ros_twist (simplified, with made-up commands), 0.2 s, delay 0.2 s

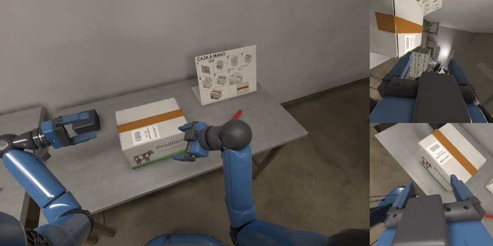R 419 18 312, 33 64 -70, 94 -23 24, 94. L 480 342 326, 47 -87 -16, 5 -15 99, 94. Base. Head 0 52. Camera 106 0 816, 62 0 -78, 0 -100 0

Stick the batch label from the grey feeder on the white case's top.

finished: true
